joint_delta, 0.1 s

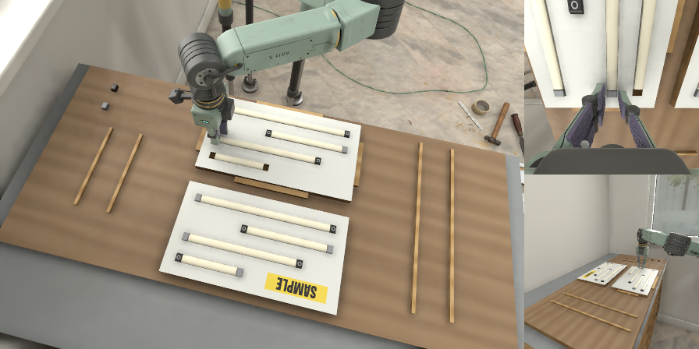R joints -68 103 82 119 75 90 33, 640 46 64, 0 0 -100, 100 8 0, 21. Torso joints 591. Base. Camera 971 246 737, -36 -9 -93, -31 95 3

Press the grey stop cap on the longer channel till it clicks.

R501501498499498501500499 B500500500
